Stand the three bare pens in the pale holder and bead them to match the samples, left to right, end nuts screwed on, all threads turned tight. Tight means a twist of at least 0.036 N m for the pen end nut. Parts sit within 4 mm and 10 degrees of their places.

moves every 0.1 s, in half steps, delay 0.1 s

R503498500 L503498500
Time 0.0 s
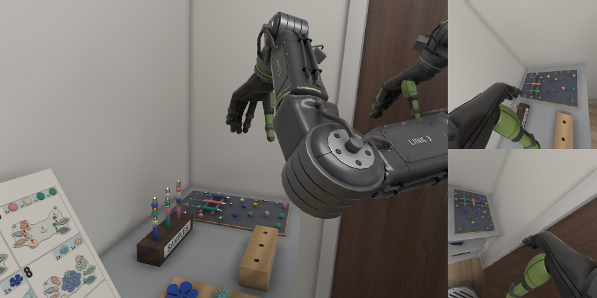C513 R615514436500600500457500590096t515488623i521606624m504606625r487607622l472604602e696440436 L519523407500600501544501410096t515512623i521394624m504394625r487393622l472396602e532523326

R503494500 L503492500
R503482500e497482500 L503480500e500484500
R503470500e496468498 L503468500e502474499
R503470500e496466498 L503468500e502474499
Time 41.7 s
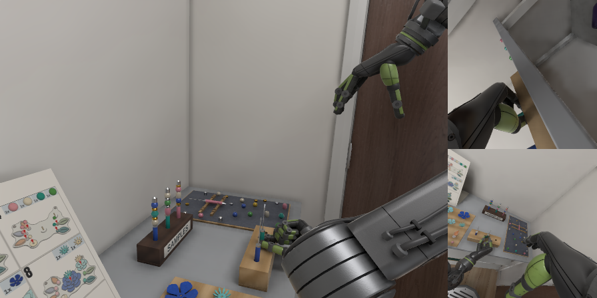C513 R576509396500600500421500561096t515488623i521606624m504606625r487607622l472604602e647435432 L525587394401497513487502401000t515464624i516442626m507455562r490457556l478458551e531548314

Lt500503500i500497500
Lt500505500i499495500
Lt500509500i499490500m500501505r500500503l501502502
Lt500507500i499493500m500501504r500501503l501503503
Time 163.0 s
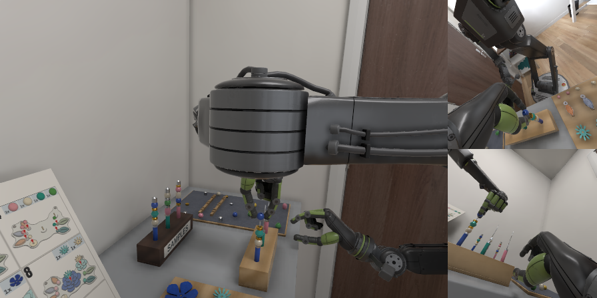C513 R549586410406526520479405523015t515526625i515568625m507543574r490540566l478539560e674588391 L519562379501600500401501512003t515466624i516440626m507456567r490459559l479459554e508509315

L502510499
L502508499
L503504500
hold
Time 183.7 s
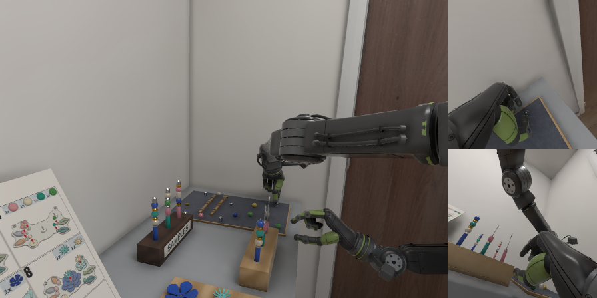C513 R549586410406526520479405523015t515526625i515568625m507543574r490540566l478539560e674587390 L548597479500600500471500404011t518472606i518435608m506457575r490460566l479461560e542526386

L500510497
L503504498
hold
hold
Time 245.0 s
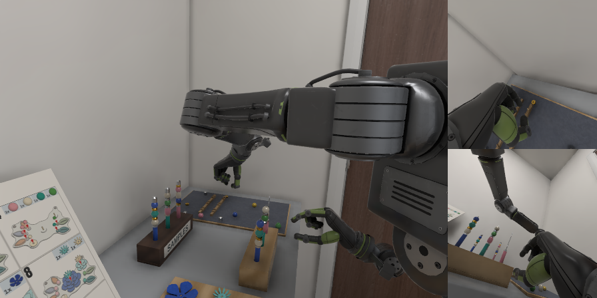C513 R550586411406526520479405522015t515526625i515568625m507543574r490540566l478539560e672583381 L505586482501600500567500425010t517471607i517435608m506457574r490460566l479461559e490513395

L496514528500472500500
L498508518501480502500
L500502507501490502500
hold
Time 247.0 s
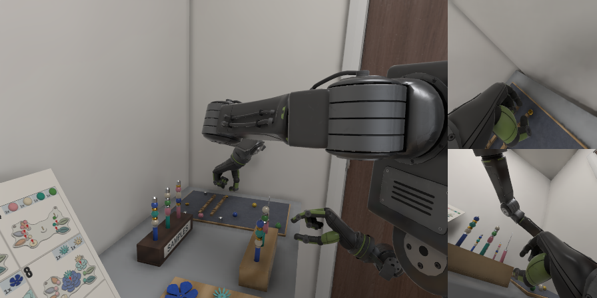C513 R550586411406526520479405522015t515526625i515568625m507543574r490540566l478539560e672583381 L503593489501600500580499440010t517471607i517435608m506457574r490460566l479461559e501519404

L500530503
L502518499
L502510496
L500504497
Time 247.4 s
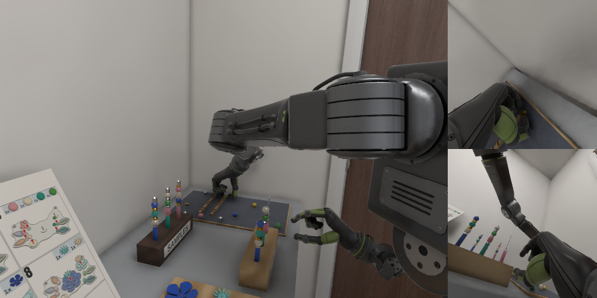C513 R550586411406526520479405522015t515526625i515568625m507543574r490540566l478539560e672583381 L503599490500600500580499440010t517471607i517435608m506457574r490460566l479461559e504524405

L502500499
hold
hold
L502496499t501495499i501505500
L502494499
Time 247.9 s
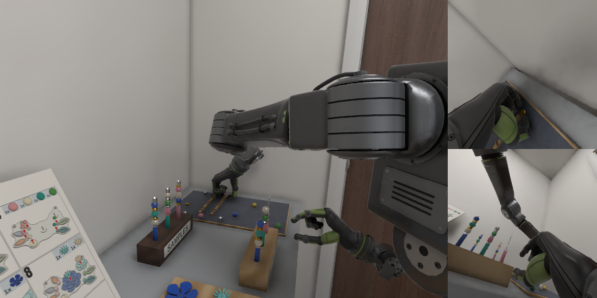C513 R550586411406526520479405522015t515526625i515568625m507543574r490540566l478539560e672583381 L503600490500600500580500440010t517471607i517435608m506457574r490460566l479461559e505525405

hold
L500494497t500498500i500505500
Li500505500
Lt499499500i500505500
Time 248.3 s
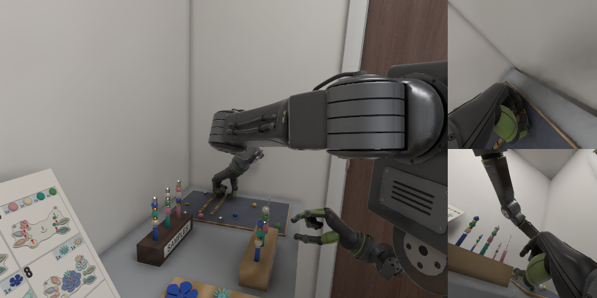C513 R550586411406526520479405522015t515526625i515568625m507543574r490540566l478539560e672583381 L503599490500600500580500440002t518466606i518441608m506457574r490460566l479461559e504524405

Lt500498500i501505500
Lt500500499i500501499
Lt501497498i501503497m500500498r500500498l500500498
Lm500500497r500500497
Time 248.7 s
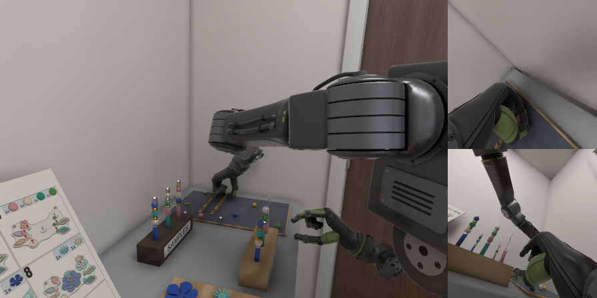C513 R550586411406526520479405522015t515526625i515568625m507543574r490540566l478539560e672583381 L503599490500600500580500440001t518466607i519444608m506457574r490460566l479461559e504524405

L503492498t501496498i501504498m500500497l501500497
L503484498t500496498m500500497r500500497
L502474499m500500497r500500497l501499498
L500470497m500500497l500500498
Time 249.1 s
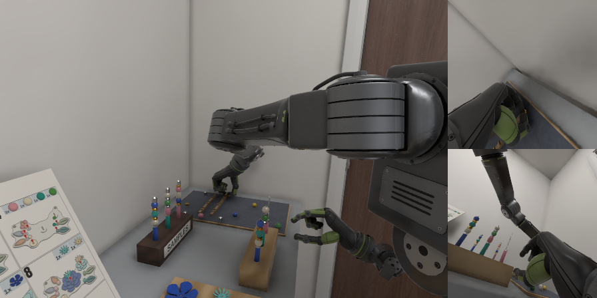C513 R550586411406526520479405522015t515526625i515568625m507543574r490540566l478539560e672583381 L503597490500600500580500440001t518466606i519443608m506457570r490460562l479461556e504524405

L502470489500510500500m500500497r500500497l500500498
L508472480500522500500
L510472473500530500500m500500497r500499498l500499498e456474470
L509472469500534500500e456474470
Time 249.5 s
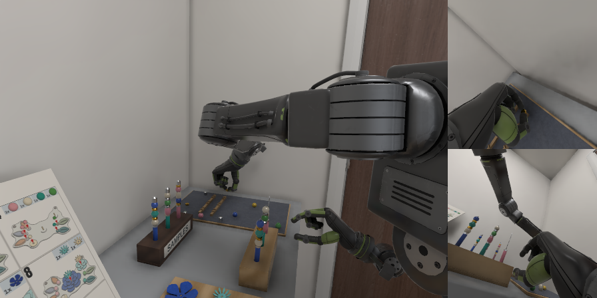C513 R550586411406526520479405522015t515526625i515568625m507543574r490540566l478539560e672583381 L504592488500600500573500432001t518466606i519443608m506456567r490460559l479461554e498520402

L510472466500536500500e455476461
L513474463500536500500m500499499r499499499l500499499
L513476463500536500500
L515480462499536498500
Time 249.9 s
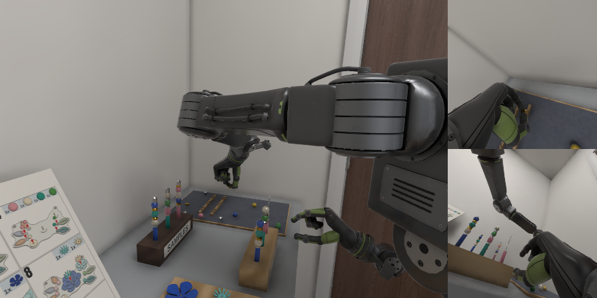C513 R550586411406526520479405522015t515526625i515568625m507543574r490540566l478539560e672582381 L506586480500600501552501414001t518466606i519443608m506456564r490458558l478459552e488514394

L515476462499536498500
L515474462500536500500
L513476463500534500500
L513478463499534498500
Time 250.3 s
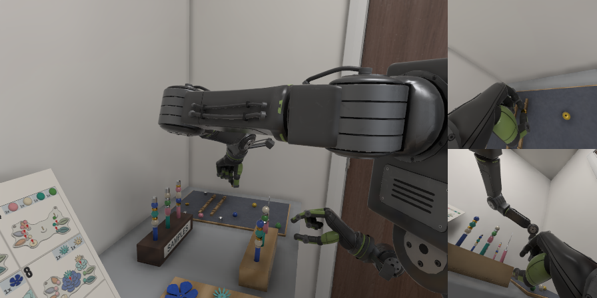C513 R550586411406526520479405522015t515526625i515568625m507543574r490540566l478539560e672582382 L509581472500600501527501404001t518466606i519443608m506456564r490458558l478459552e481512385

L513478463499536498500e478482466
L515478462500536500500
L515478462500536500500
L515478462499536498500
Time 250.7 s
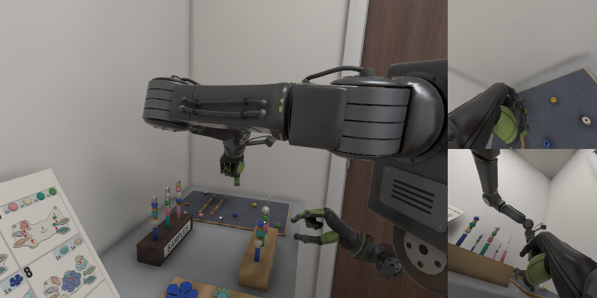C513 R550586411406526520479405522015t515526625i515568625m507543574r490540566l478539560e672583382 L511577464500600501500501400001t518466606i519443608m506456564r490458558l478459552e475508377

L515478462499534498500
L515480462500534500500
L515480462498536501500
L515480462498536501500
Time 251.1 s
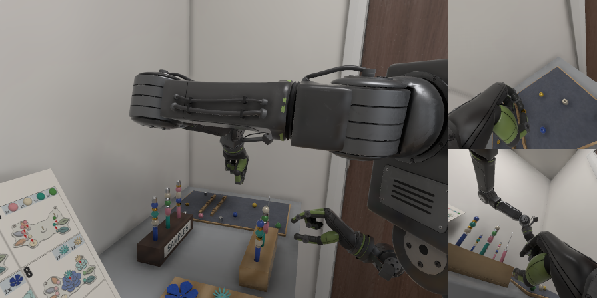C513 R550586411406526520479405522015t515526625i515568625m507543574r490540566l478539560e672583382 L514573456500600501474501404001t518466606i519443608m506456564r490458558l478459552e472506370

L516480461500536500500
L516482461499536498500
L513482461499536498500
L513482461500536500500
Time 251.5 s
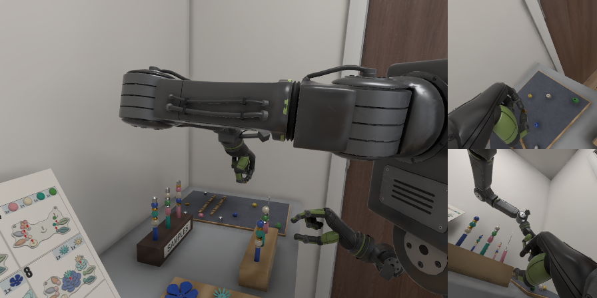C513 R550586411406526520479405522015t515526625i515568625m507543574r490540566l478539560e672583382 L517569448500600500448500414001t518466606i519443608m506456564r490458558l478459552e470506364

L515482459500536500500
L515484459498536501500
L516484461498536501500e498494487
L516484461499536498500
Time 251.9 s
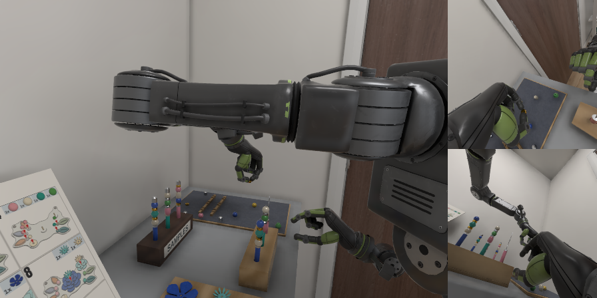C513 R550586411406526520479405522015t515526625i515568625m507543574r490540566l478539560e672583382 L519566440500600500427500431001t518466606i519443608m506456564r490458558l478459552e468506359

L515484459499536498500
L515484459500536500500
L513486461500536500500
L513486461497536500500
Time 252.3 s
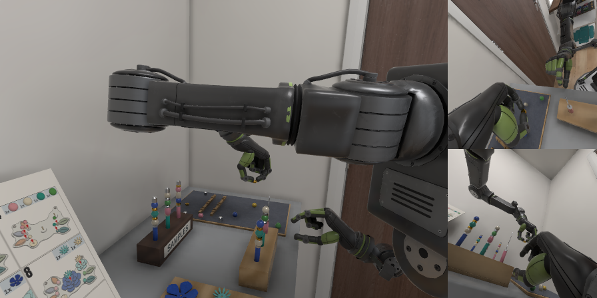C513 R550586411406526520479405522015t515526625i515568625m507543574r490540566l478539560e672584381 L522563432500600501413500451001t518466606i519443608m506456564r490458558l478459552e468506356

L515486459497536500500
L518488460500536500500
L516488461500534500500
L515486459500534500500
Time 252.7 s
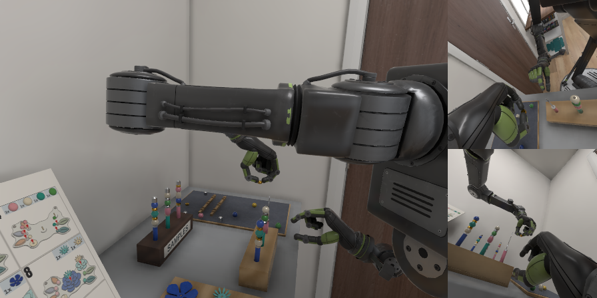C513 R550586411406526520479405522015t515526625i515568625m507543574r490540566l478539560e672584381 L525561422500600501402500479001t518466606i519443608m506456564r490458558l478459552e467507355

L515486459498536501500e501492504
L513488461498534501500e502492506
L514490468499528498500e500494500
L510494476499520498500
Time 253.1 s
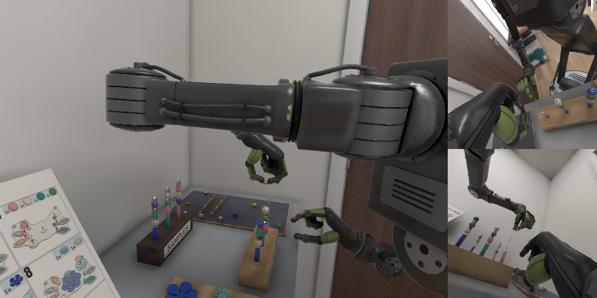C513 R550586411406526520479405522015t515526625i515568625m507543574r490540566l478539560e672582382 L528558414500600500400500505001t518466606i519443608m506456564r490458558l478459552e467505355

L506494488500510500500
L504496495
hold
hold
hold
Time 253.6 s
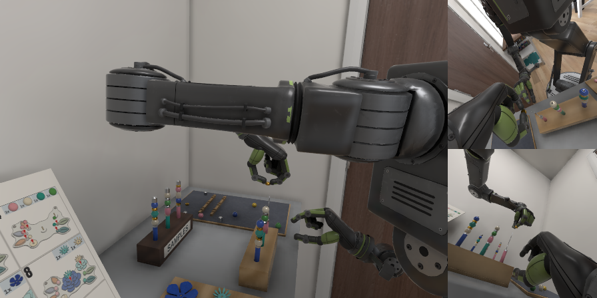C513 R550586411406526520479405522015t515526625i515568625m507543574r490540566l478539560e672583382 L529558412500600500401500512001t518466606i519443608m506456564r490458558l478459552e467505355

hold
L504498499
L504500499
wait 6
L506514491
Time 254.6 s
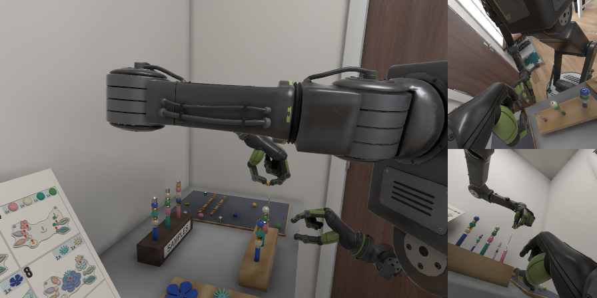C513 R550586411406526520479405522015t515526625i515568625m507543574r490540566l478539560e672583382 L529558412500600500401500512001t518466606i519443608m506456564r490458558l478459552e467505355

L510528483
L507528485
L503518493
L502512499
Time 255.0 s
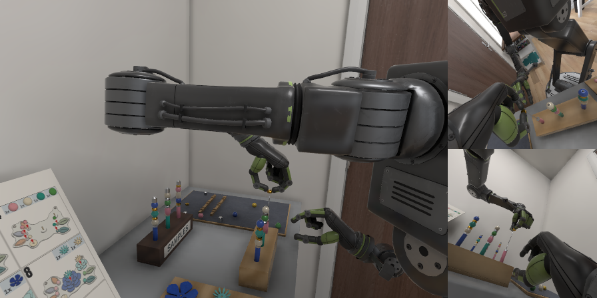C513 R550586411406526520479405522015t515526625i515568625m507543574r490540566l478539560e672583382 L530563410500600500401500512001t518466606i519443608m506456564r490458558l478459552e467507354

L503508500
L503504498
hold
hold
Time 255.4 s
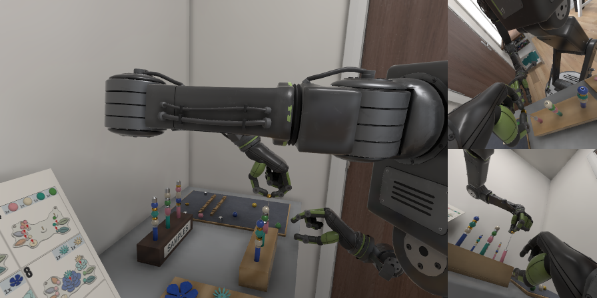C513 R550586411406526520479405522015t515526625i515568625m507543574r490540566l478539560e672583382 L530565410500600500401500512001t518466606i519443608m506456564r490458558l478459552e467508354

hold
L503504500
L503508500
L502508499
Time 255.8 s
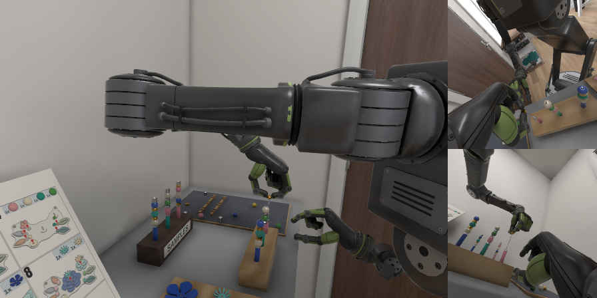C513 R550586411406526520479405522015t515526625i515568625m507543574r490540566l478539560e672583382 L530566410500600500401500511001t518466606i519443608m506456564r490458558l478459552e467508354

L502504499
hold
hold
Lt500497499
Lt500499500i500501500
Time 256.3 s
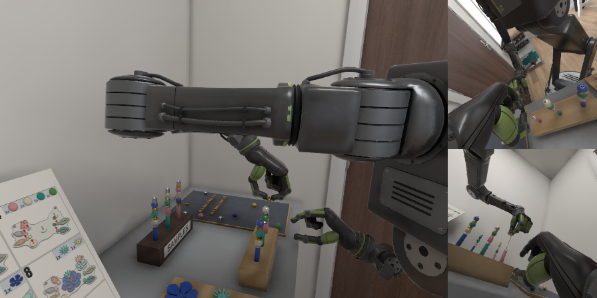C513 R550586411406526520479405522015t515526625i515568625m507543574r490540566l478539560e672583382 L529567410500600500401500511001t518466606i519443608m506456564r490458558l478459552e467508355

Lt500501500i500499500
Lt500504501i500496500
Lt500506501i499494500
Li499492500m500501504r500500502l501502502
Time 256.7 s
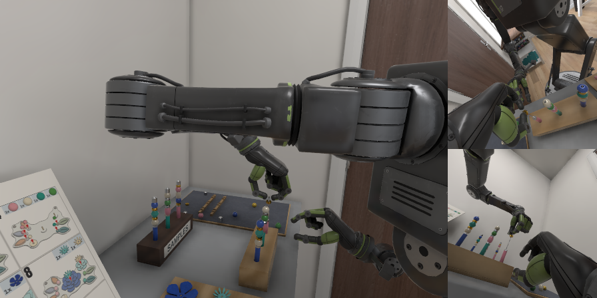C513 R550586411406526520479405522015t515526625i515568625m507543574r490540566l478539560e672583382 L530567410500600500401500512003t518467606i519442608m506456564r490458558l478459552e467508355

Lt500502499m500501507l501502503
Lm500501507r500501506l501502503
Lm500500506l500500505
Lr500501505l500500504
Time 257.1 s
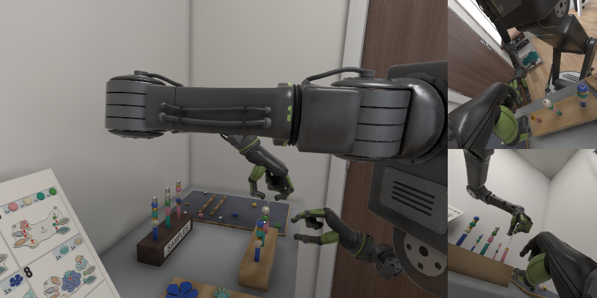C513 R550586411406526520479405522015t515526625i515568625m507543574r490540566l478539560e672583382 L530567410500600500401500512011t518471606i518435608m506457570r490459560l479461555e467508355

L503496498
L503490498t499500500l500500502
L502480499r500500501
L502456499
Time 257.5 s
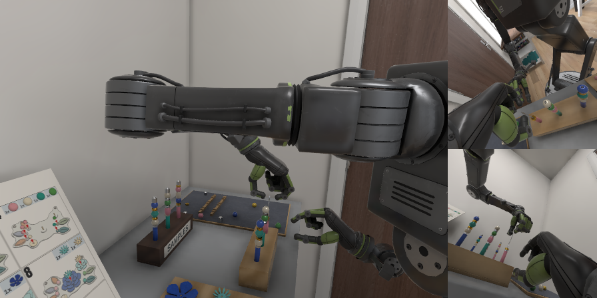C513 R550586411406526520479405522015t515526625i515568625m507543574r490540566l478539560e672583382 L530566410500600500401500512011t518471606i518434608m506457574r490460565l478461559e467508354

L502438499
L503448498
L503470498
L503486500
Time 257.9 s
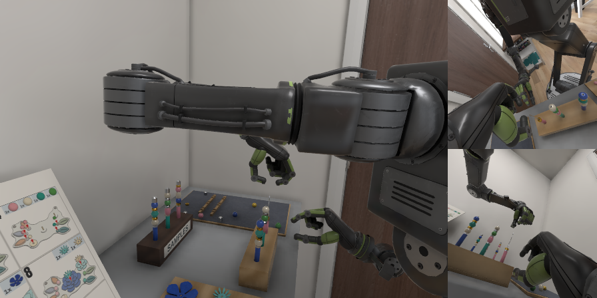C513 R550586411406526520479405522015t515526625i515568625m507543574r490540566l478539560e672583382 L530556410500600500401500512011t517471606i518434608m506457574r490460566l478461560e467506354

Lm500500501
hold
hold
hold
hold
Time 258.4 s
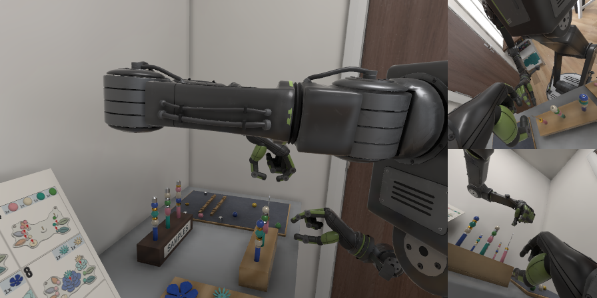C513 R550586411406526520479405522015t515526625i515568625m507543574r490540566l478539560e672583382 L530555410500600500401500512011t517471606i518434608m506457575r490460566l478461560e467505354

hold
Lt500501502i499499502
Lt501506509i498491511
Lt502518517i497476517
Lt501530516i498468513
Lt500530509i500474505
Lt498522501
